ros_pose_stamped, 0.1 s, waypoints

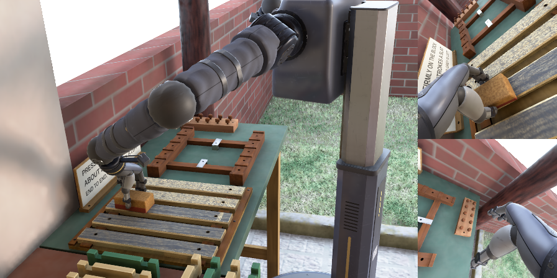R 409 -252 284, 0 0 -100, 100 0 0, 96, tips 15 -12 123, 21 106 124, 4 106 125, -13 107 122, -28 104 102. L 399 407 41, 1 0 -100, -28 96 0, 48, tips 11 -14 124, 24 -76 125, 7 -77 125, -10 -43 56, -22 -42 51. Base. Camera -424 1211 691, 52 -76 -39, -83 -55 -5
right_pose: {position: {x: 0.4092, y: -0.2520, z: 0.2843}, orientation: {x: -0.707, y: -0.707, z: 0.000, w: 0.001}}
right_gripper: {position: 0.0960}
right_thumb: {thumb_x: 0.0149, thumb_y: -0.0120, thumb_z: 0.1231}
right_index: {index_x: 0.0211, index_y: 0.1057, index_z: 0.1242}
right_middle: {middle_x: 0.0039, middle_y: 0.1063, middle_z: 0.1253}
right_ring: {ring_x: -0.0125, ring_y: 0.1067, ring_z: 0.1216}
right_little: {little_x: -0.0282, little_y: 0.1044, little_z: 0.1022}
left_pose: {position: {x: 0.3989, y: 0.4070, z: 0.0414}, orientation: {x: -0.143, y: 0.990, z: 0.001, w: 0.005}}
left_gripper: {position: 0.0476}
left_thumb: {thumb_x: 0.0113, thumb_y: -0.0142, thumb_z: 0.1237}
left_index: {index_x: 0.0239, index_y: -0.0763, index_z: 0.1251}
left_middle: {middle_x: 0.0070, middle_y: -0.0773, middle_z: 0.1248}
left_ring: {ring_x: -0.0099, ring_y: -0.0433, ring_z: 0.0557}
left_little: {little_x: -0.0218, little_y: -0.0420, little_z: 0.0508}
base: {forward: 0.0000, left: 0.0000, turn_left: 0.000}

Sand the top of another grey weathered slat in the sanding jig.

right_pose: {position: {x: 0.4083, y: -0.2521, z: 0.2847}, orientation: {x: -0.707, y: -0.707, z: 0.000, w: 0.000}}
left_pose: {position: {x: 0.2937, y: 0.3734, z: 0.0316}, orientation: {x: -0.141, y: 0.990, z: 0.002, w: 0.002}}
left_gripper: {position: 0.0322}
left_thumb: {thumb_x: 0.0213, thumb_y: -0.0592, thumb_z: 0.1097}
left_index: {index_x: 0.0217, index_y: -0.0551, index_z: 0.1201}
left_middle: {middle_x: 0.0049, middle_y: -0.0550, middle_z: 0.1177}
left_ring: {ring_x: -0.0100, ring_y: -0.0427, ring_z: 0.0559}
left_little: {little_x: -0.0214, little_y: -0.0416, little_z: 0.0512}
base: {forward: -0.0002, left: 0.0000, turn_left: 0.000}
